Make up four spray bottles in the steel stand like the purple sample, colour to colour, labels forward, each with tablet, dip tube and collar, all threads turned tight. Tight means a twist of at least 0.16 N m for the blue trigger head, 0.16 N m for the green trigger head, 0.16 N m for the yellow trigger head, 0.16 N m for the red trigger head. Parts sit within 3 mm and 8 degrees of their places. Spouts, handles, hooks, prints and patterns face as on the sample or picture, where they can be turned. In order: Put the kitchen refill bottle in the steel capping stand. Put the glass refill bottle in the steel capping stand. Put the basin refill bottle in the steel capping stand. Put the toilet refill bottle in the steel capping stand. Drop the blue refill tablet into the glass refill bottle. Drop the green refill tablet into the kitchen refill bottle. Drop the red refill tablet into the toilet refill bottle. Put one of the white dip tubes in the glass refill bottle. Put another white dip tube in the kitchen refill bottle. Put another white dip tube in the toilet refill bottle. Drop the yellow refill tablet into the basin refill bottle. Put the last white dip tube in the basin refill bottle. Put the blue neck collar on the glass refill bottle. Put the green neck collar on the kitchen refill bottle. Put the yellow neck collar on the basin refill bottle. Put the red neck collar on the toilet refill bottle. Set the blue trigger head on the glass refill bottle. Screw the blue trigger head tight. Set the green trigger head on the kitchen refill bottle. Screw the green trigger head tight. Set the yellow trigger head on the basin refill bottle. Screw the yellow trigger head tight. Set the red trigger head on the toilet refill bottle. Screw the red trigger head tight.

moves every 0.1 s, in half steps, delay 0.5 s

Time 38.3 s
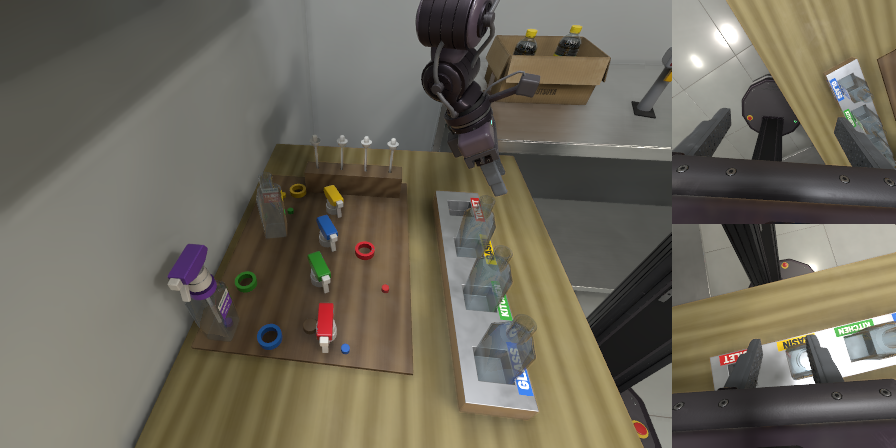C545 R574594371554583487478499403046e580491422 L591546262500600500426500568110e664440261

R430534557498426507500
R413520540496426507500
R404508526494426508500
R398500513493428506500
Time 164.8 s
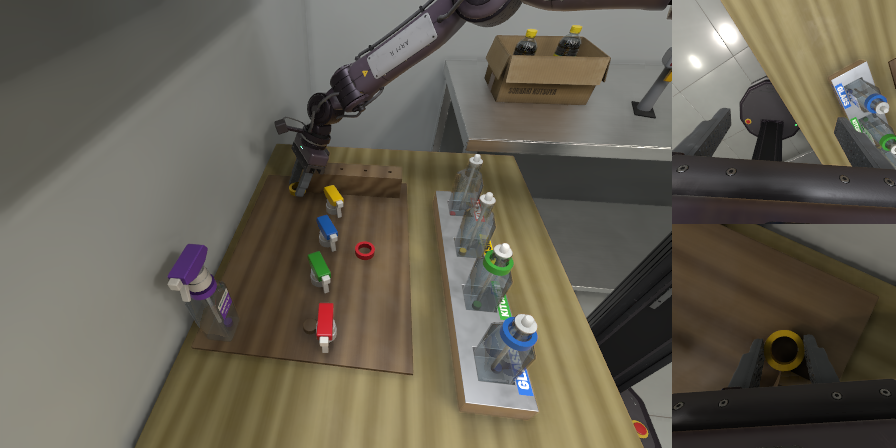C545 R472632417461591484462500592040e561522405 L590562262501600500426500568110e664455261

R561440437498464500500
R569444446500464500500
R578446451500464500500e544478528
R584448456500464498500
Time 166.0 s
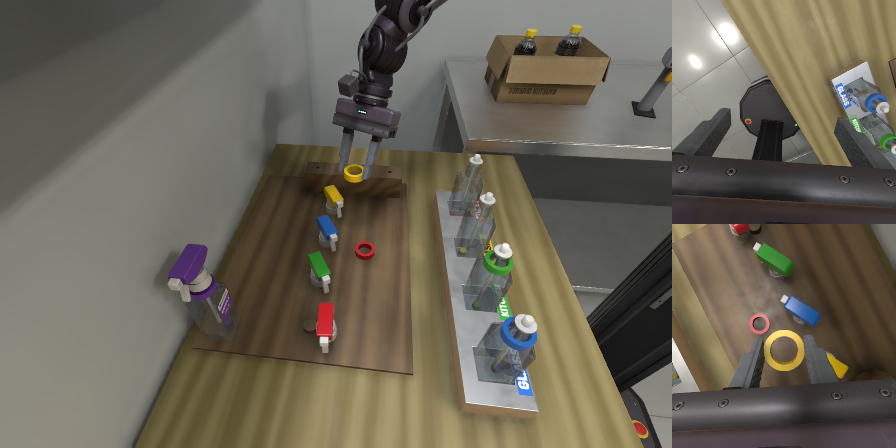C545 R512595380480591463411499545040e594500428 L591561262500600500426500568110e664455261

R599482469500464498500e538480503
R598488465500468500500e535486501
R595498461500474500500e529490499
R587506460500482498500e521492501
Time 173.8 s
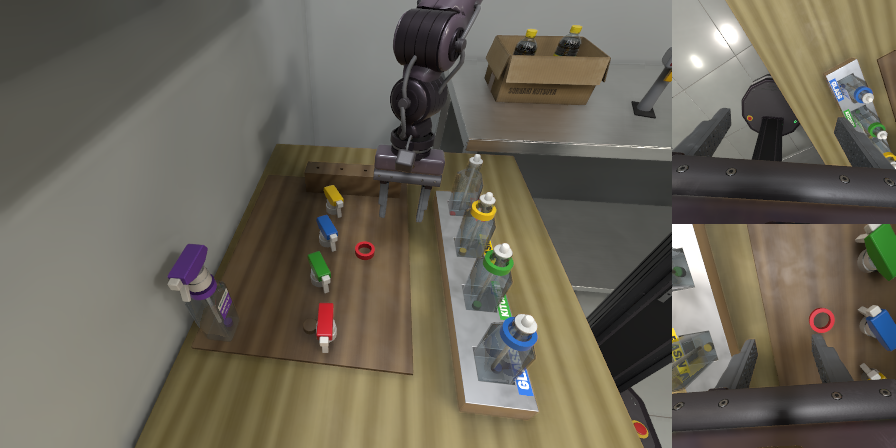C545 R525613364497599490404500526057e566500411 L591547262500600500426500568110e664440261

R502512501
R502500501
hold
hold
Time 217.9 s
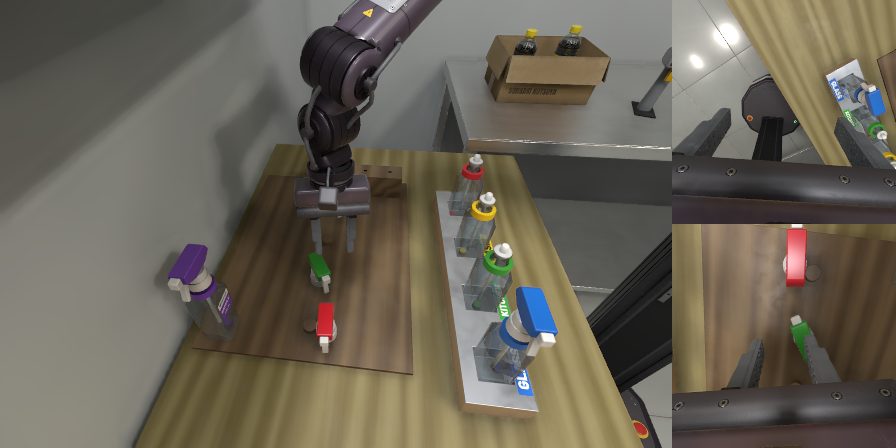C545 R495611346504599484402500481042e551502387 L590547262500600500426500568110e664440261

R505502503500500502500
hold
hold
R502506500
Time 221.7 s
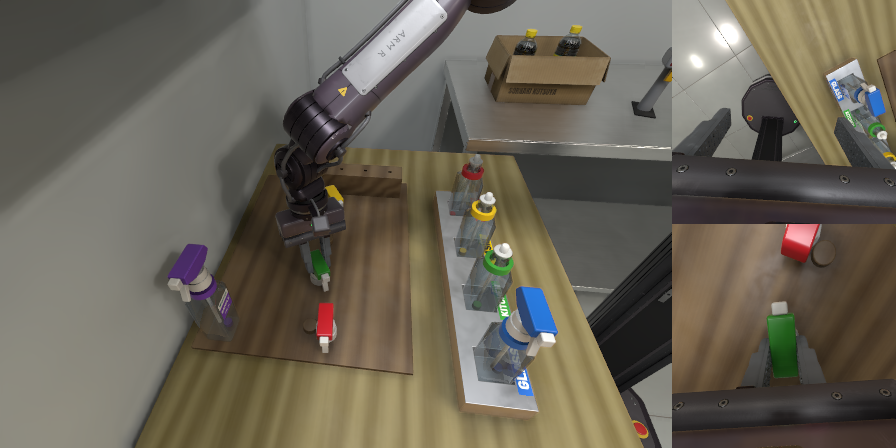C545 R490625349507598484407500462024e548511375 L590547262500600500426500568110e664440261

R571444439500522500500
R574446440500522498500
R577448444500522498500
R581448453500522500500
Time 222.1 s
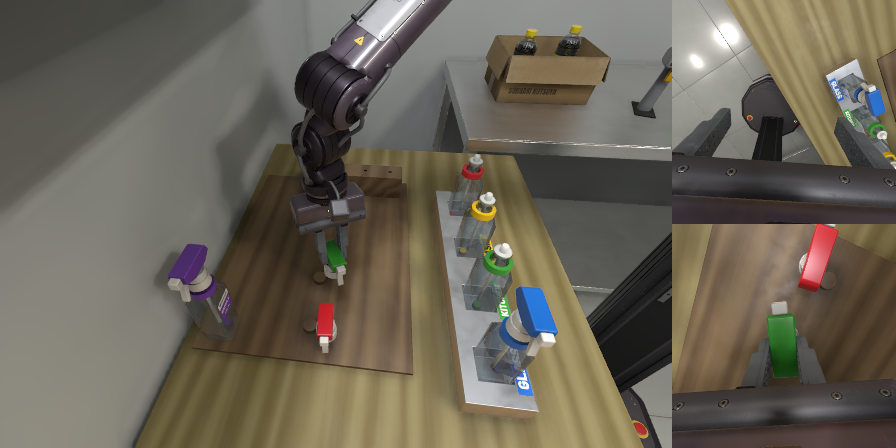C545 R501612341504598483404499471024e551502388 L591547262500600500426500568110e664440261

R585448462500522500500
R591448475500522498500
R594450489500522498500
R598454504500522500500
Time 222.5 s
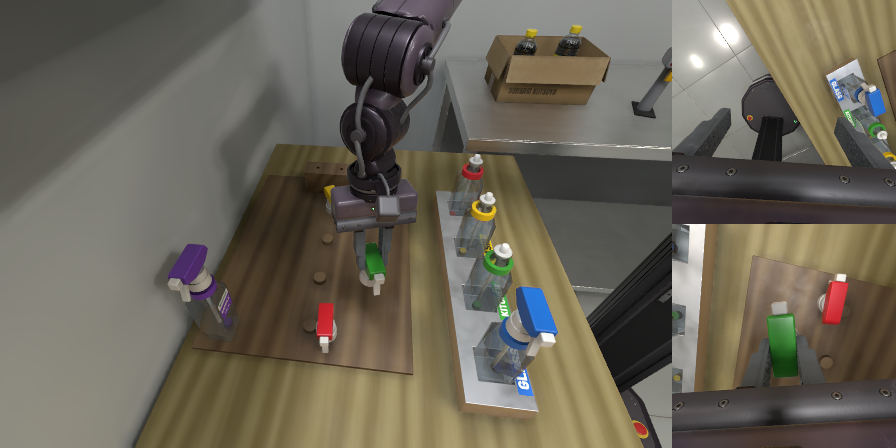C545 R516600328502598483401500488024e555500395 L591547262500600500426500568110e664440261

R598460519500520500500
R595468532500518498500
R590476539500516498500
R569494536501510498500
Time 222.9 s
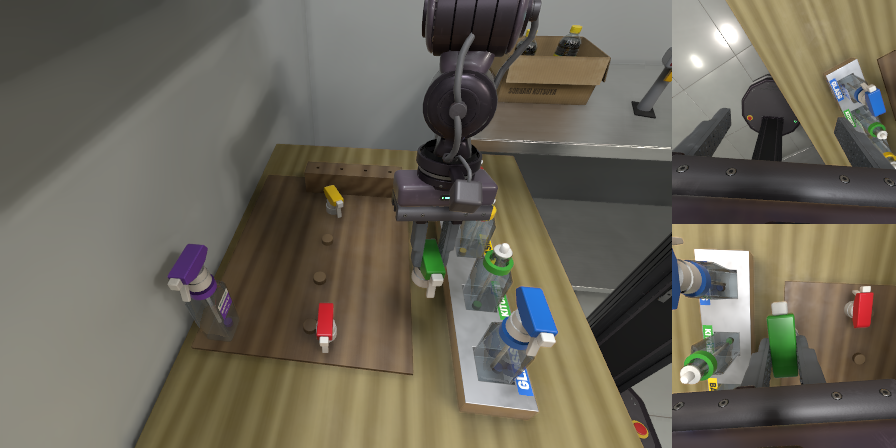C545 R536589322499598482400499505024e559500402 L591547262500600500426500568110e664440261

R546510526502504500500e524514521
R522522513500502500500e510508508
R507524502
R502516500
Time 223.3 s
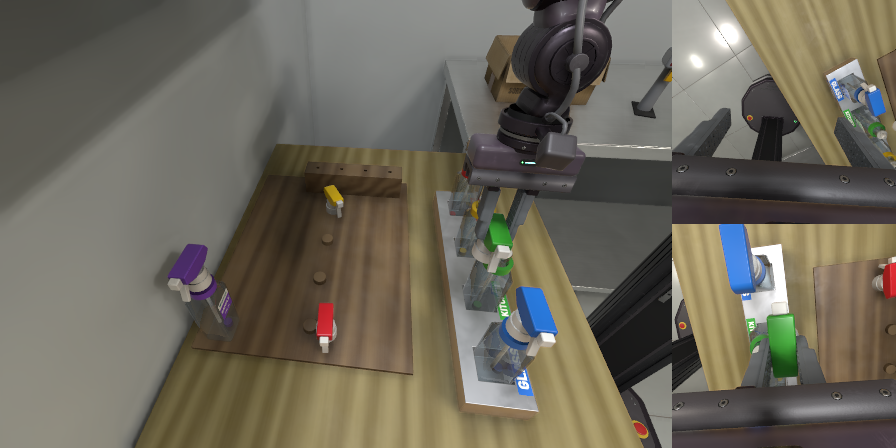C545 R556582328496598482402499519024e567502412 L591547262500600500426500568110e664440261

R502504500
hold
hold
hold
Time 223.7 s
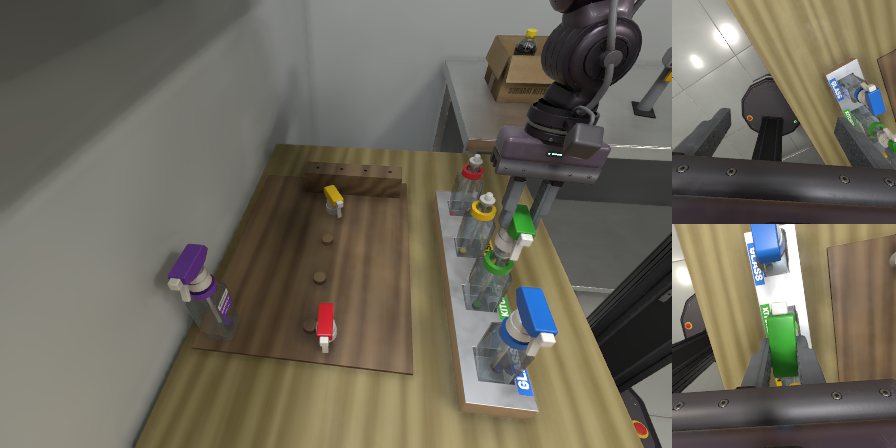C545 R562586332496598483402500522024e571503415 L591547262500600500426500568110e664440261

hold
hold
R501500498
hold
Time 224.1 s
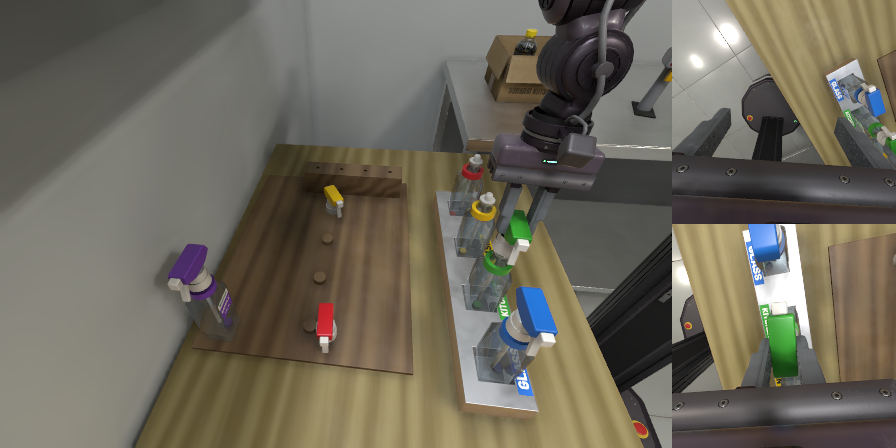C545 R562587332496598483402500522024e571503415 L591547262500600500426500568110e664440261

hold
hold
R504498501
R504500501
R504504501
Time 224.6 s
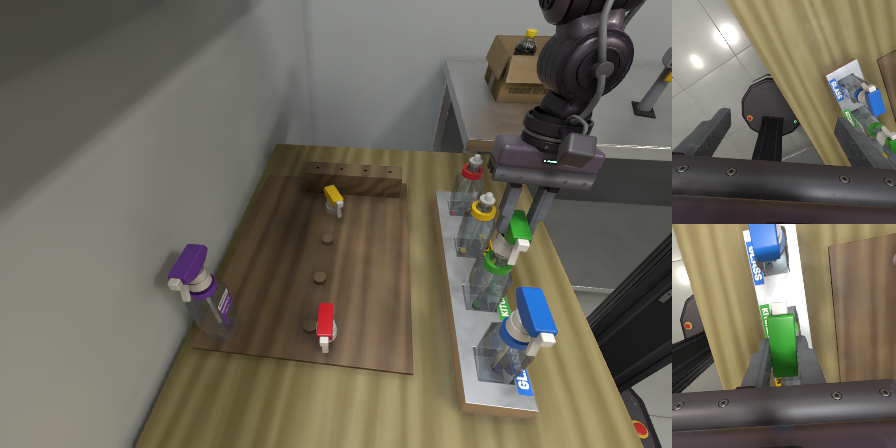C545 R562587332496598483402500522024e570503415 L590547262500600500426500568110e664440261

R502510501
R502512500
R502512500
R504512501
R504508501
hold
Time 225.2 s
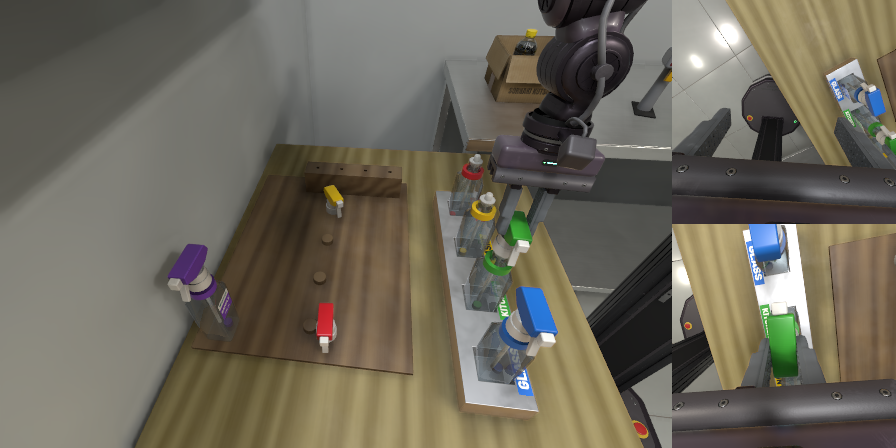C545 R562588332496598483402500522024e570503415 L591547262500600500426500568110e664440261

R502500500
hold
hold
R502500500500516500500
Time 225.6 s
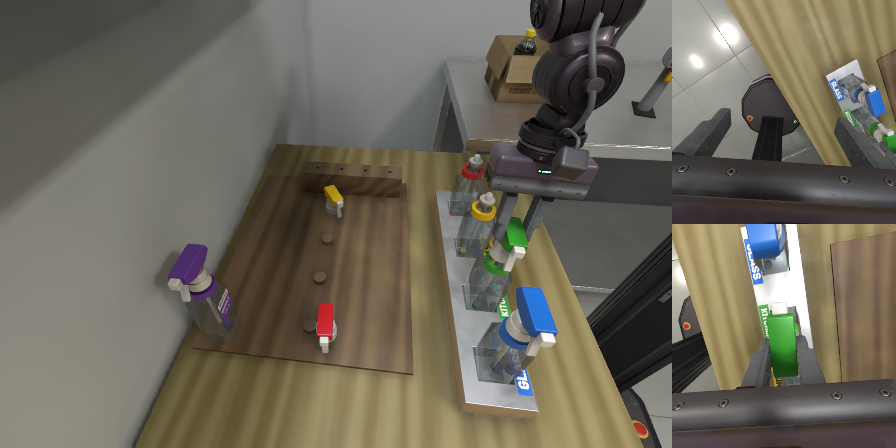C545 R562591332496598483402500522024e570503415 L590547262500600500426500568110e664440261

R502500500500538500500
R504500501500564500500
R504500501500588500500
R504500499502598500500
R502500500502598500500
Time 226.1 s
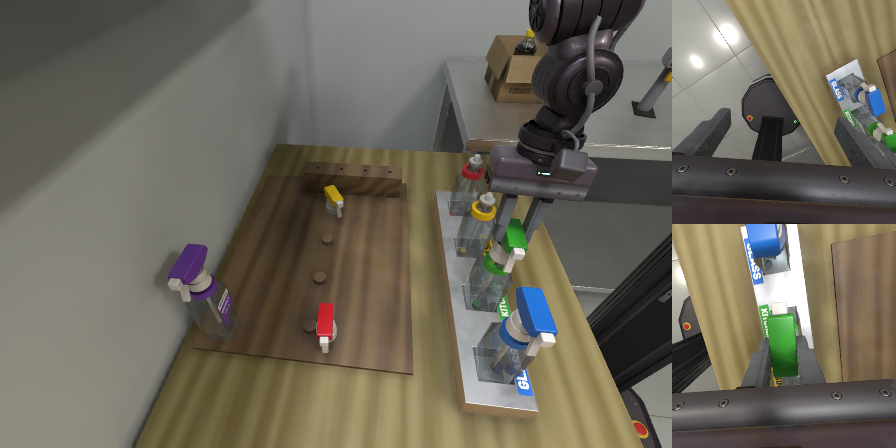C545 R562591332496598483403500523024e569503414 L591547262500600500426500568110e664440261

R502500500500600500500
R504500501500600500500e458484440 Le496502499
R504500501500600500500
R502500501500600498500
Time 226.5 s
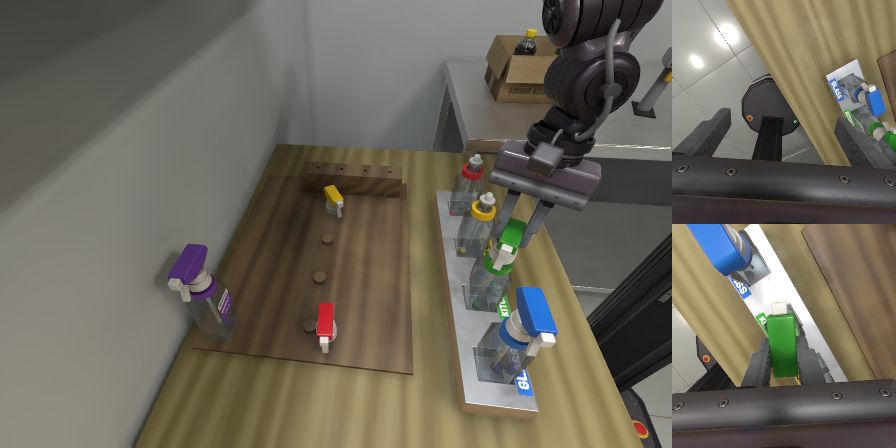C545 R562591332487598487429500571024e565502409 L591547262500600500426500568110e664440261

R504500501500600500500
R504500501500600500500
R504498501500600500500e487492466
R504498501500600498500
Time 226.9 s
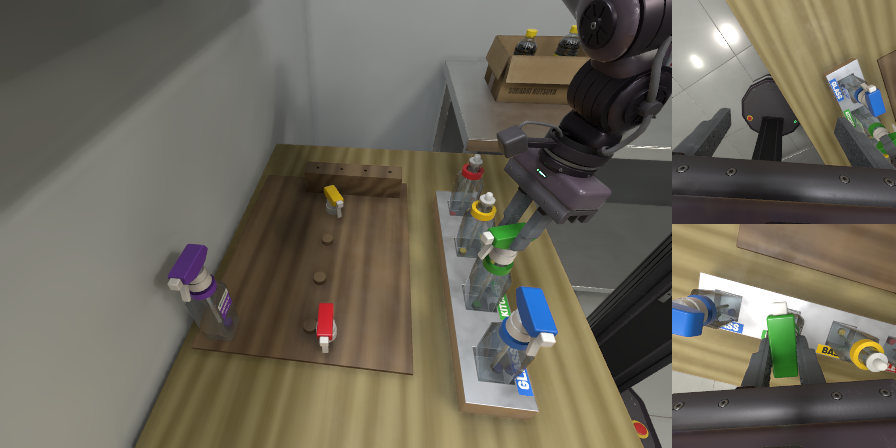C545 R562591332482598500497500600024e556499397 L591547262500600500426500568110e664440261

R504498501500600498500e495490481
R504498501500600500500
R504498501500598500500e500494502
R504498501500596500500
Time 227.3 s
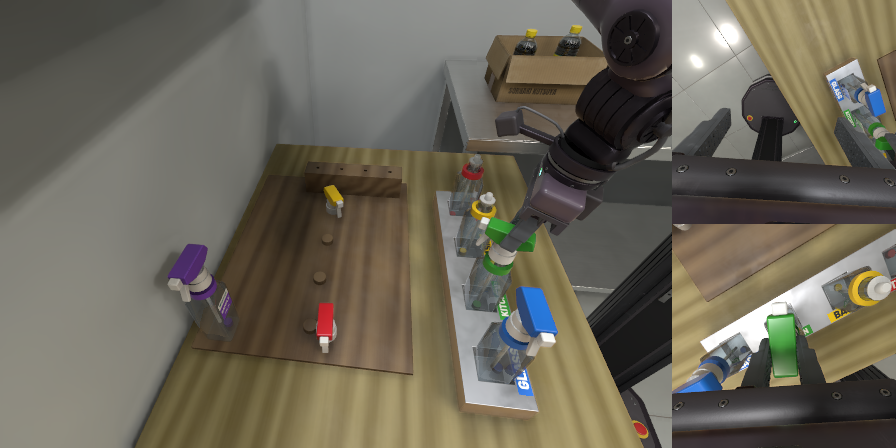C545 R562591332487598512568500574024e551498388 L591547262500600500426500568110e664440261

R504498499500580500500
R504498499500558500500
R504498501500532498500
hold
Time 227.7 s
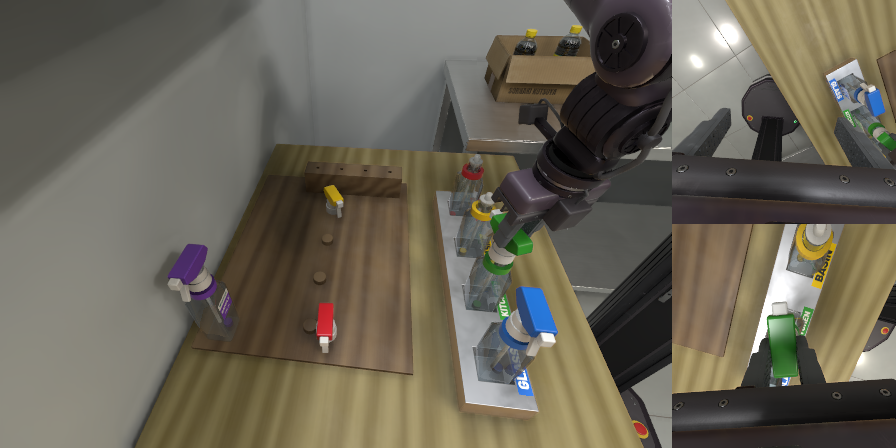C545 R562591332499598517600500506024e551496387 L591547262500600500426500568110e664440261

R504498499500502500500
hold
hold
R504498501500500500514
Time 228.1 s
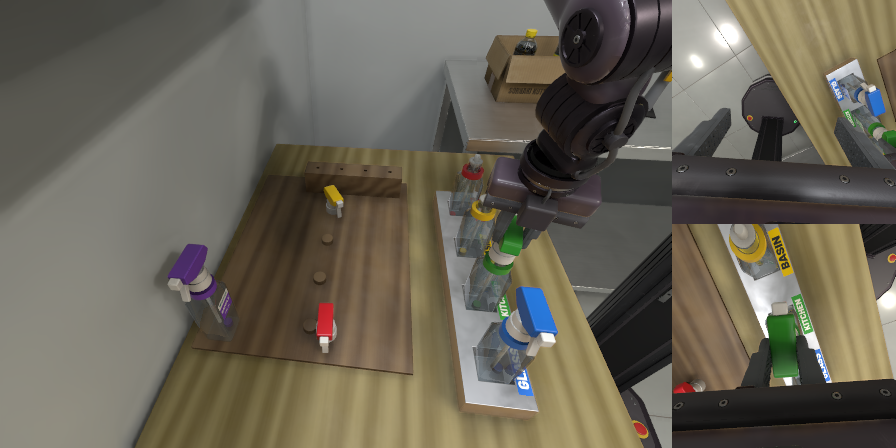C545 R562591332508598515589500454024e552497389 L590547262500600500426500568110e664440261

hold
hold
hold
hold
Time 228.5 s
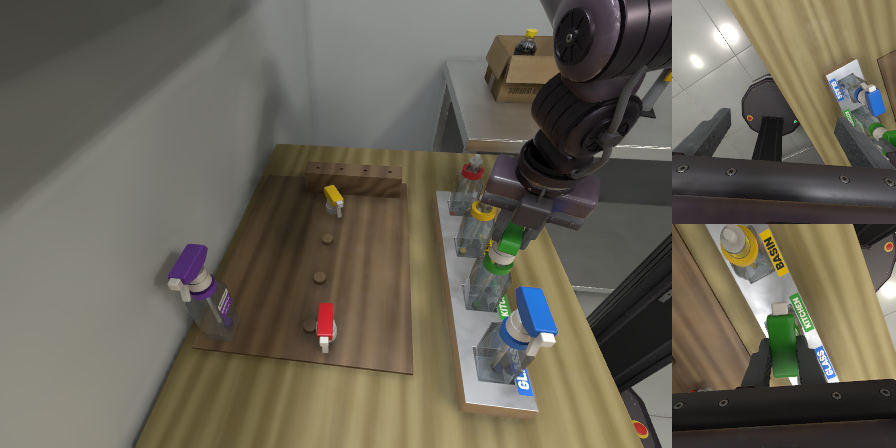C545 R562591332508598515588500452024e552497389 L591547262500600500426500568110e664440261

R502498500
hold
hold
hold
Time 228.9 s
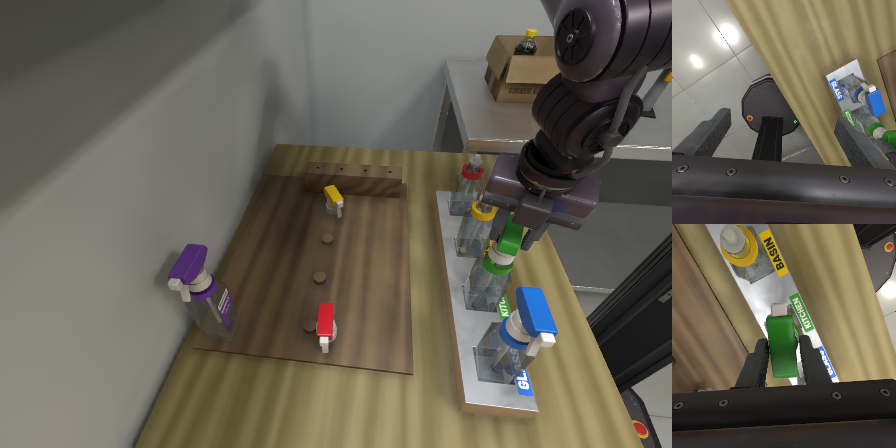C545 R562591332509598515588500452038e552497389 L591547262500600500426500568110e664440261

R504472501500484500500
R504450499500464500500e499468496
R504462499500438500500e496462484
R502486501500410500500e495476481
R502498501500398500500e496490484
R502498500500396500500
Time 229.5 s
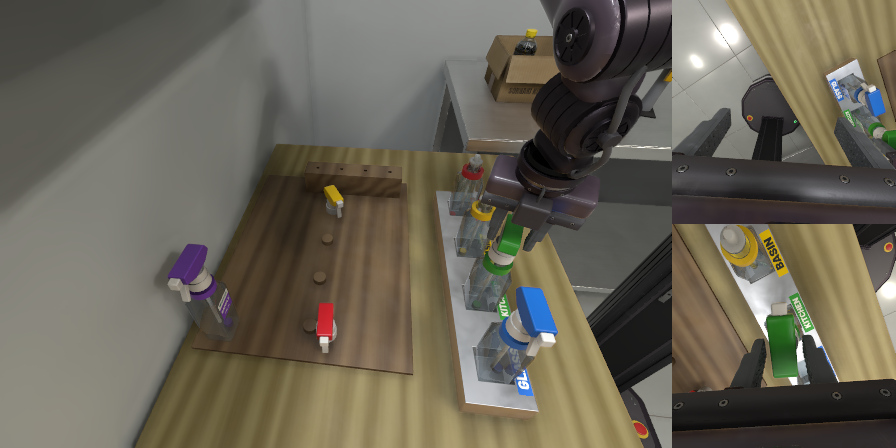C545 R562589332508598516590500456038e552497389 L590547262500600500426500568110e664440261

R502498501500394500500
R502498501500394500500
R504498501500396500500e510506524
R504498501498396500500
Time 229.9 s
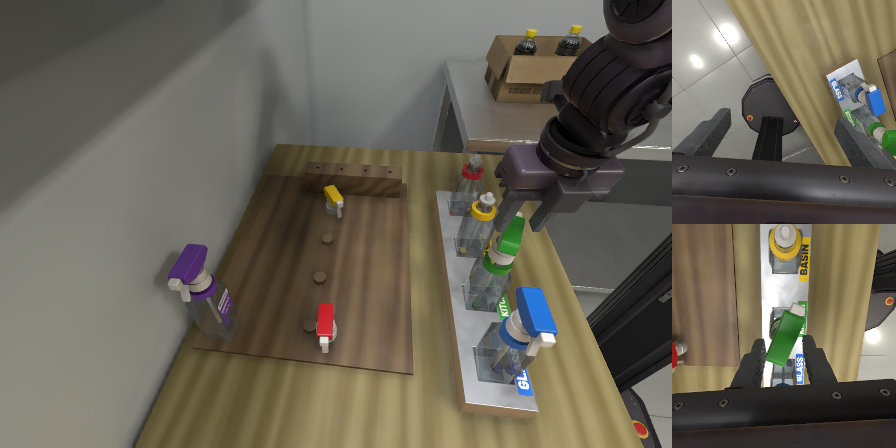C545 R562584332498599517599500517038e551491387 L591546262500600500426500568110e664440261

R504498499498394500500
R504500499500396502500
R502500501500396502500
R502498500500398500500
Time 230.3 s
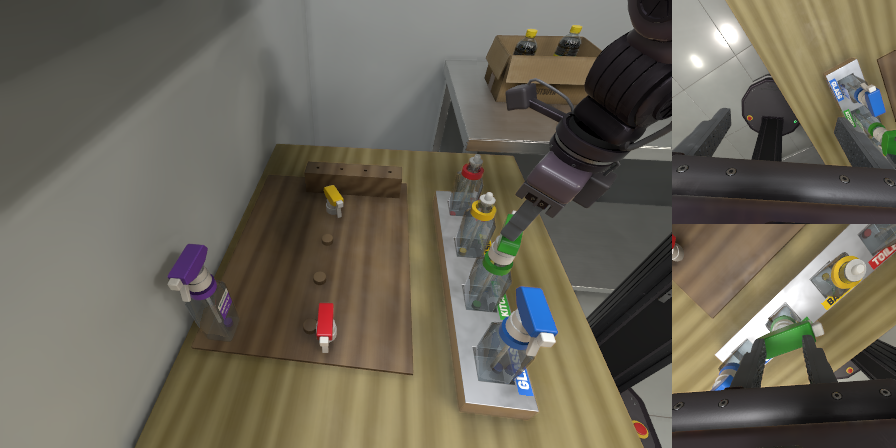C545 R562584332486599510555499583038e553492391 L590547262500600500426500568110e664440261

R504498499500400500500
R504500499500400500500e536516543
R504514499500418500500
R502536501500444500500
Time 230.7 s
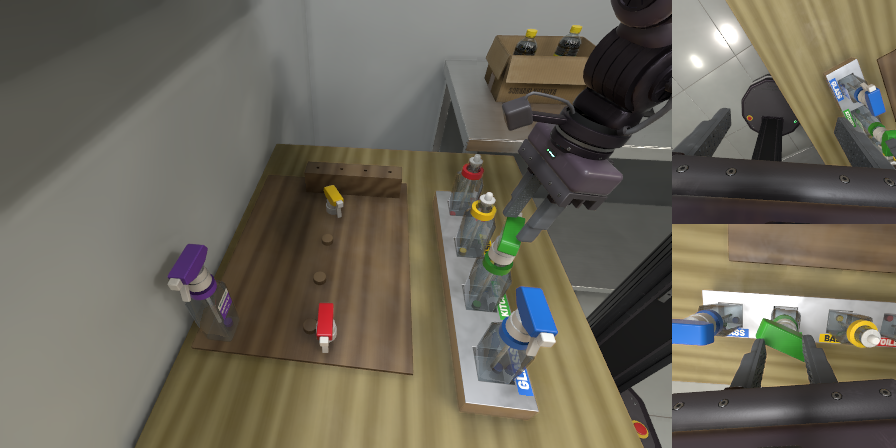C545 R562584332483598496478500598038e560499403 L591547262500600500426500568110e664440261

R502534501500470500500
hold
R504500499
R504496499499500502500
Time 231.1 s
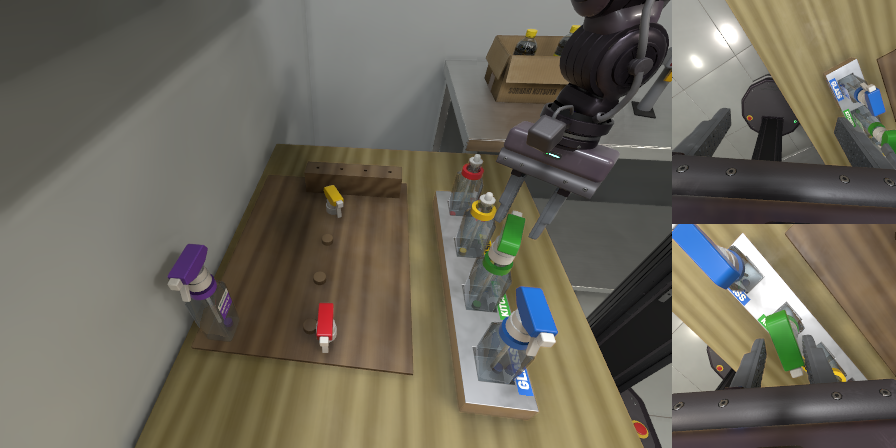C545 R562586332490599486420500559038e568503413 L591546262500600500426500568110e664440261

hold
R504498501500500500500
hold
R502500500500500500462
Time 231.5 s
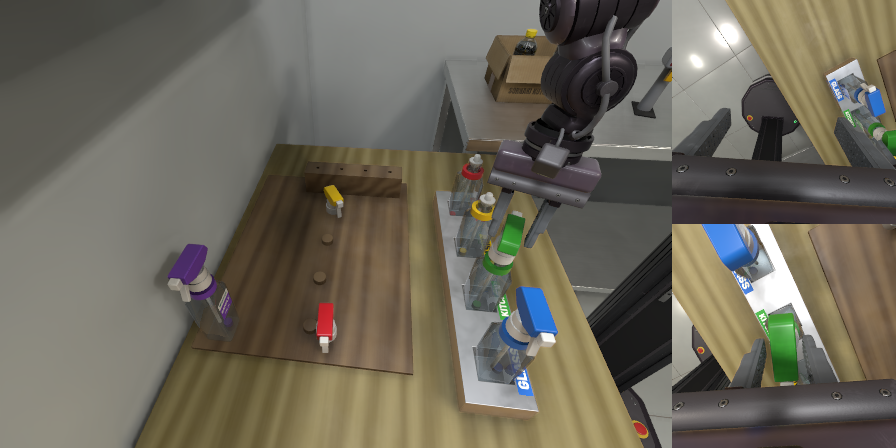C545 R562590332492599485412500548038e568503413 L590547262501600500426500568110e664440261

hold
hold
hold
hold
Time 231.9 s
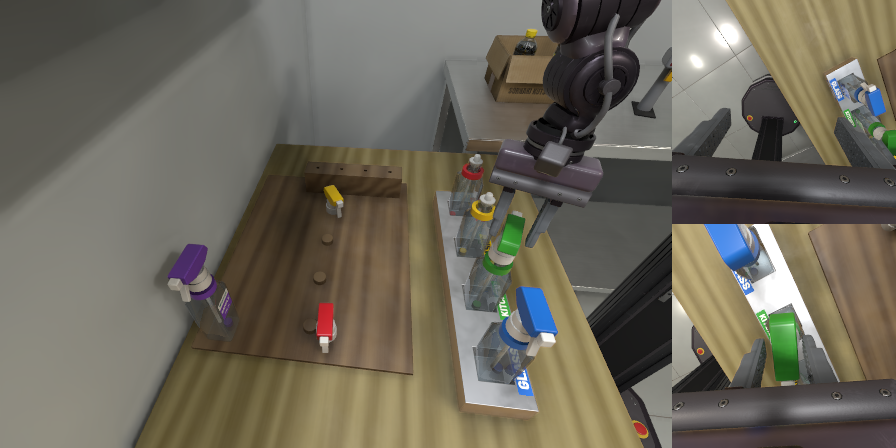C545 R562590332491598485412500548038e569503414 L591547262500600500426500568110e664440261

hold
hold
hold
R502498501500516500500
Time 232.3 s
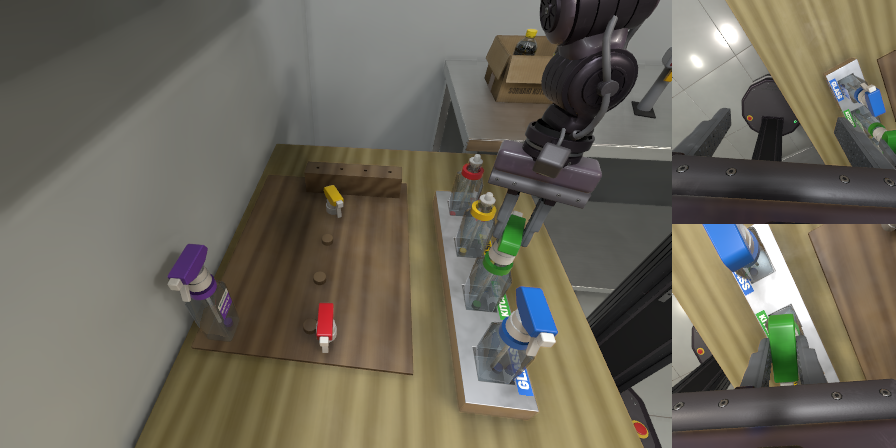C545 R562590332491598485412500548024e569503414 L591547262500600500426500568110e664440261

R502500501500536500500
R504500499500564500500
R504500499502590500500
R504500499502600500500
R504500501500602500500
R502500501500602500500
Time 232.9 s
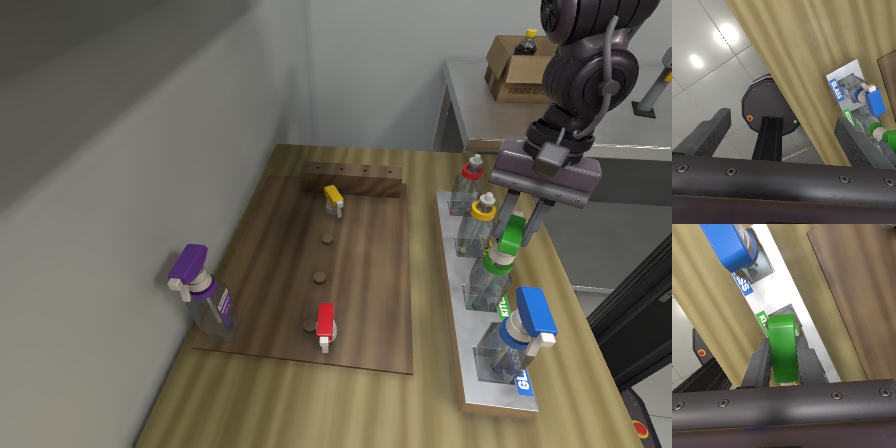C545 R562590332490598485417500556024e568503413 L591547262500600500426500568110e664440261

R502500501500602500500
R504498501500602500500
R504498501500602500500e478488452 Le496504501
R504498501500602500500
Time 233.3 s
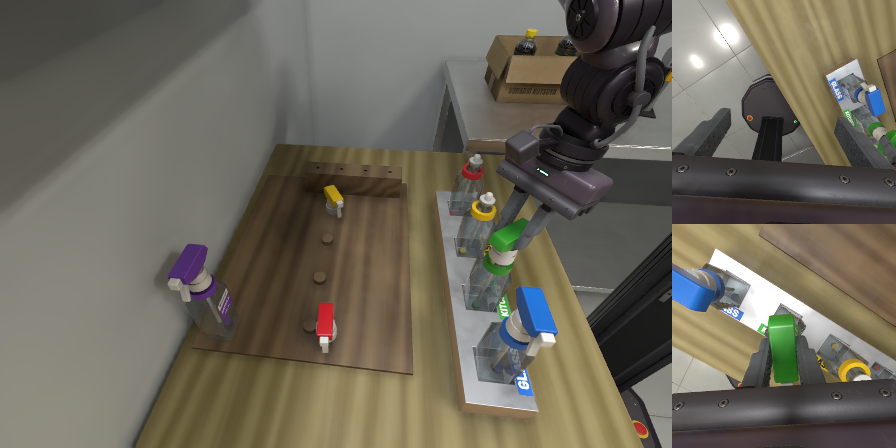C545 R562590332483598495470500595024e559500402 L590547262500600500426500568110e664440261

R504498501500602500500
R504498501500602500500
R504498501500602500500e496494493
R504498501500602500500
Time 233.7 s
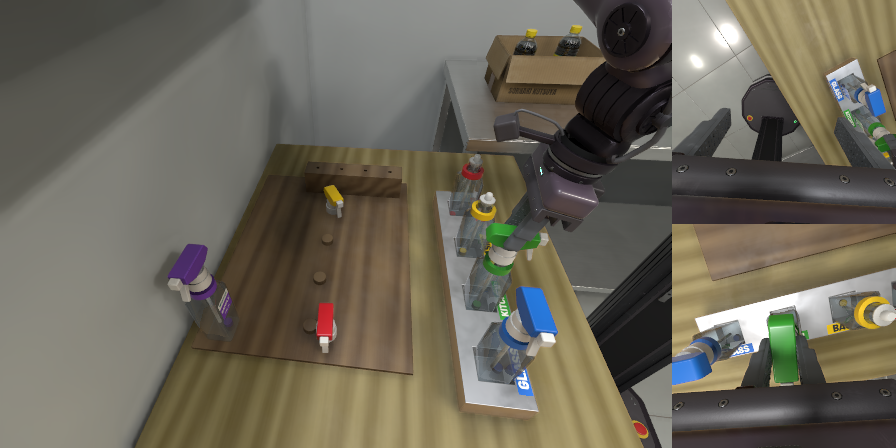C545 R562590332484598508546500589024e552498390 L590547262500600500426500568110e664440261

R504498501500596500500
R504498501500580500500
R504498499500560500500
R504498499500532500500
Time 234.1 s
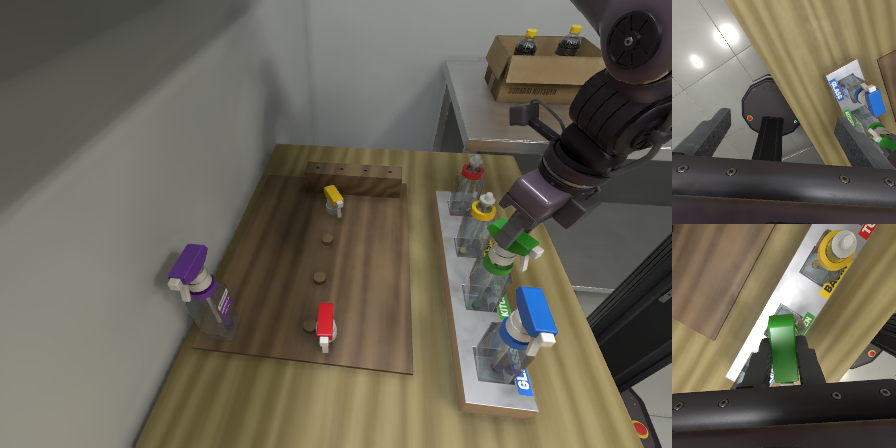C545 R562591332495598517595500530024e551497386 L591547262500600500426500568110e664440261

hold
hold
R504498499500500500514
hold
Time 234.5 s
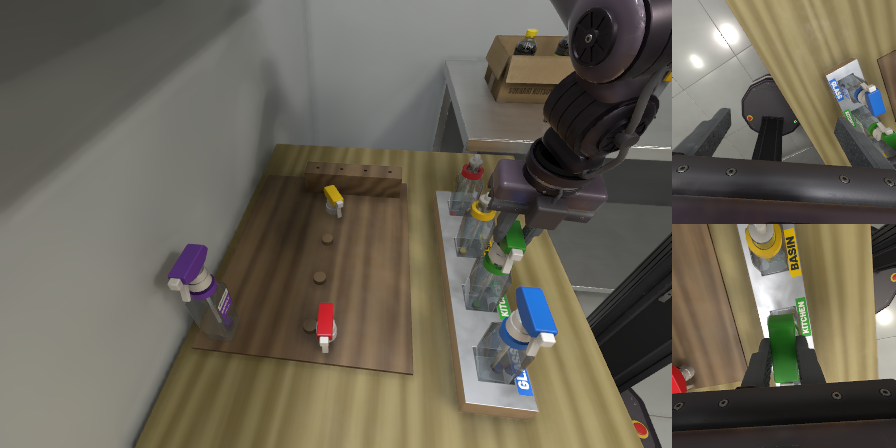C545 R562591332506598516594500465024e552498389 L590547262500600500426500568110e664440261

hold
hold
R502498501
hold
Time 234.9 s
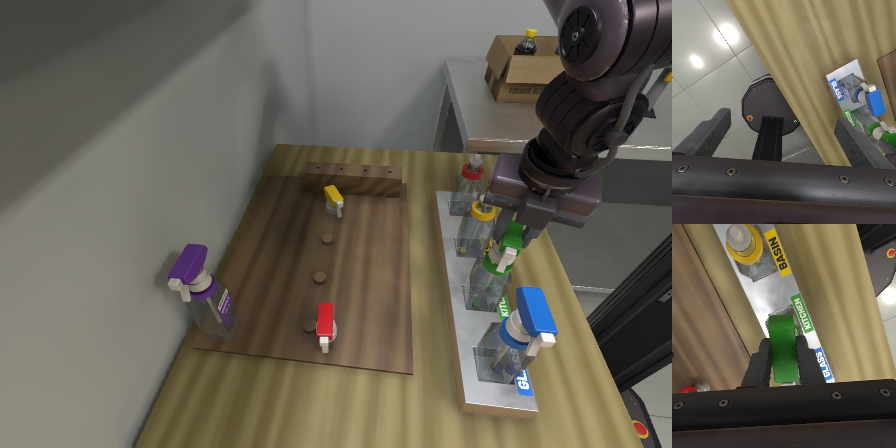C545 R562591332507598516590500456024e552498389 L591547262500600500426500568110e664440261

hold
hold
R504474499500484500500e499480496
R504454499500462500500e499462494
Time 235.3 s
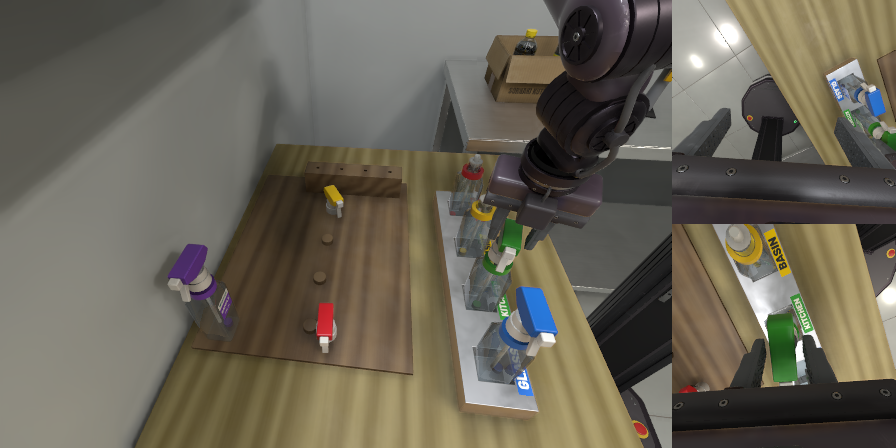C545 R562591332507598516590500456038e552498389 L591547262500600500426500568110e664440261

R504466501500434500500e497466488
R505488503500408500500e497480486
R502498501500398500500e497490488
R502500500500396500500
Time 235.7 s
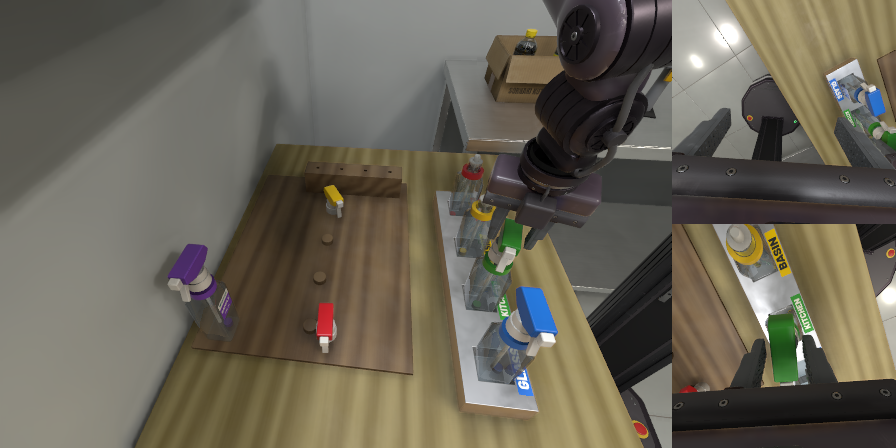C545 R562587332506599516594500465038e552496389 L590547262501600500426500568110e664440261

R502500500500394500500
R502498501500394500500
R502498501500396500500
R504498501500396502500e517512541
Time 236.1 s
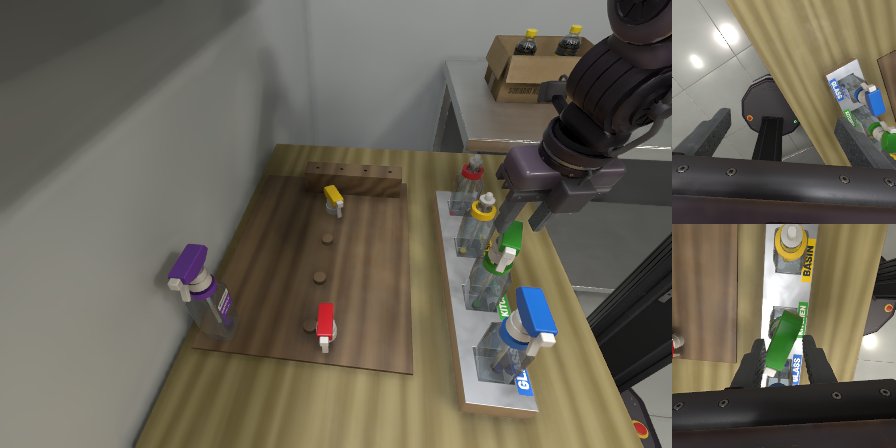C545 R562584332496599517597500524038e551491387 L591547262500600500426500568110e664440261

R504498499500394502500
R504498499500394500500
R504500499500396500500
R502500500500398500500
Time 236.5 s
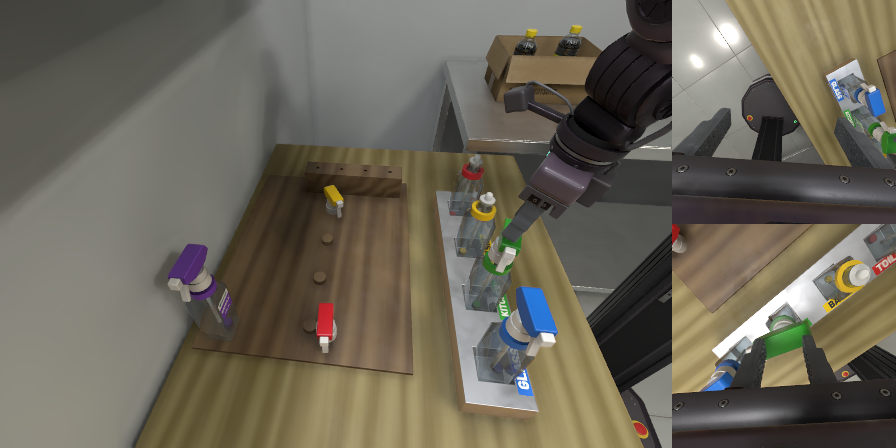C545 R562584332486599509550500587038e553494392 L590547262500600500426500568110e664440261

R502498500500400500500
R504498501500402500500
R504516501500420500500
R502538500500446500500
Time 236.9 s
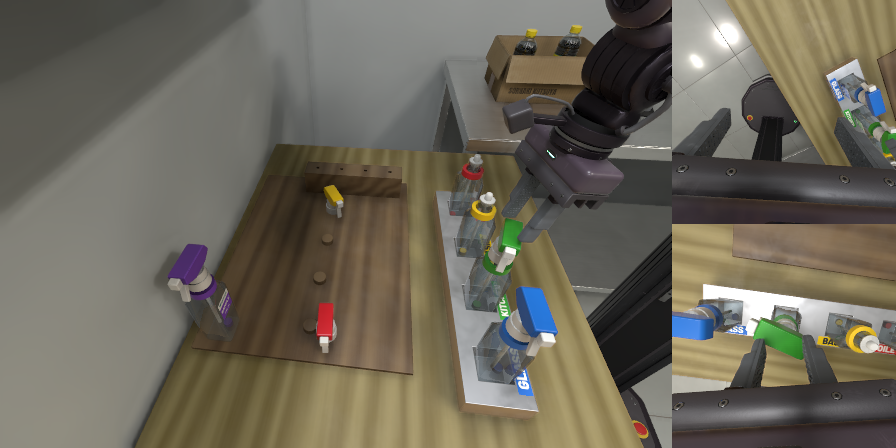C545 R562585332484599494462500593038e560499404 L591547262500600500426500568110e664440261

R502532500498472500500
R502512500
hold
hold
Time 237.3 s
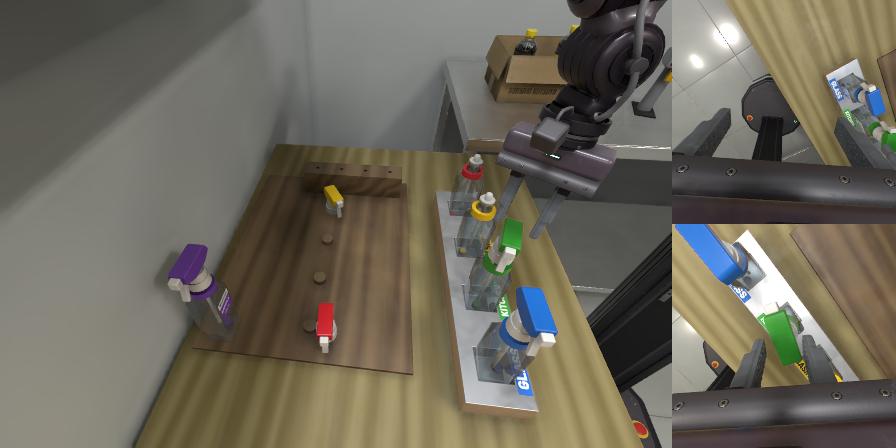C545 R562586332491599486416500555038e568503413 L591547262500600500426500568110e663440261

hold
hold
R504498499500500500462
hold
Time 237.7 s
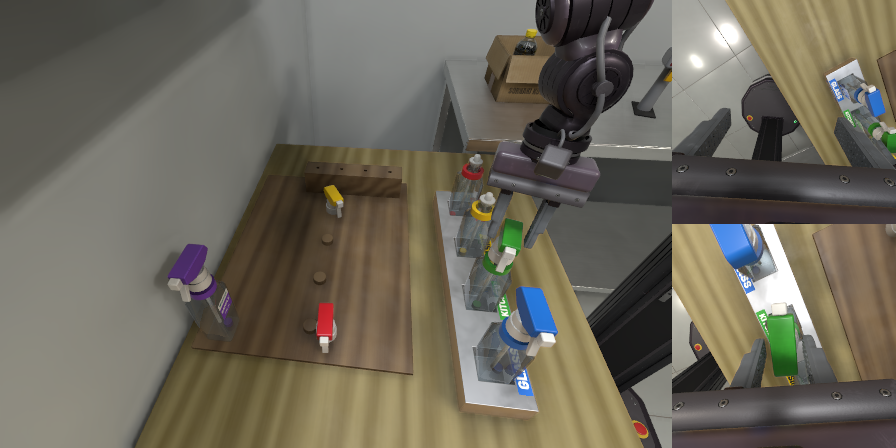C545 R562591332492598484410500544038e569503414 L590547262501600500426500568110e663440261

R502498501
hold
hold
hold
hold
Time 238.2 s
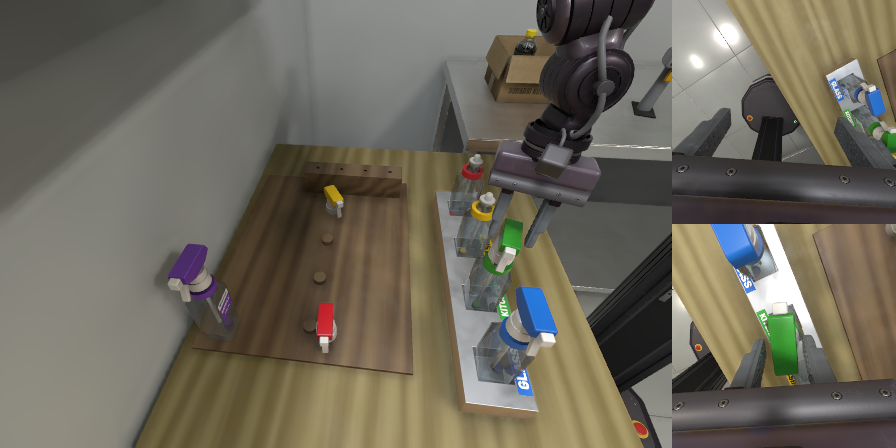C545 R562590332492598484410500544038e569503414 L591547262500600500426500568110e663440261

hold
hold
hold
R504500499500516502500
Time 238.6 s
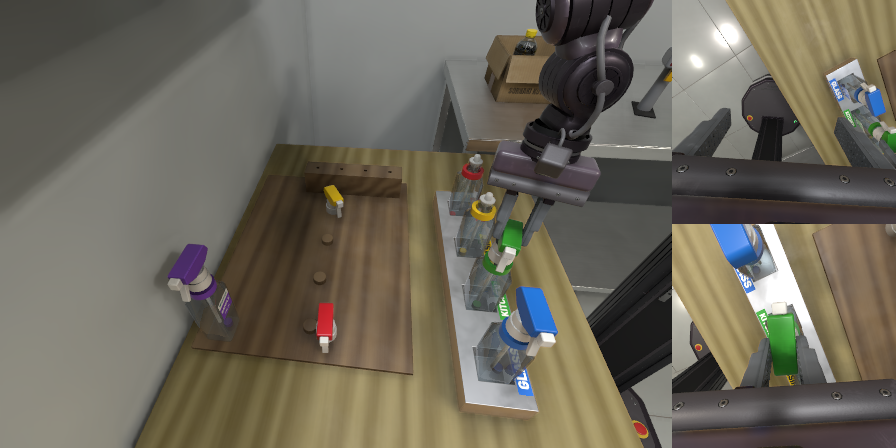C545 R562590332493598484410500544024e569503414 L591547262500600500426500568110e664440261

R504500499500536500500
R502502500500566500500
R502502500502592500500
R504500499502600500500
R504500501500600500500
R504500501500602500500
